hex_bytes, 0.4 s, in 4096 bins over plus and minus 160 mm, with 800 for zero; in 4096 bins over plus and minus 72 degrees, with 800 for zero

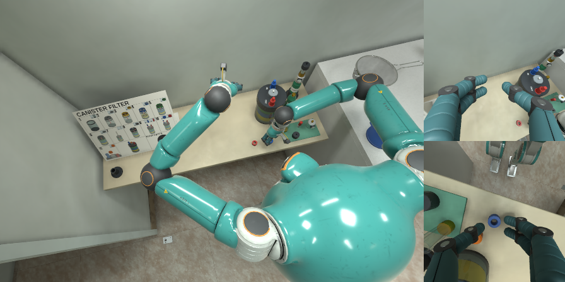R 220 946 383, -1 100 0, -84 -1 -55, 33, tips 0 -25 146, 12 24 147, -12 24 147. L 6 621 478, 12 67 73, 99 0 -17, 25, tips 0 22 145, 12 -20 146, -12 -20 147. Base. Camera 988, -8 93 37, 100 8 0

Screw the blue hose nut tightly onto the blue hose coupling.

8018018EA800800800BC4800800800800800800800800800800800800800800800CCF800800800800800800800800800800800800
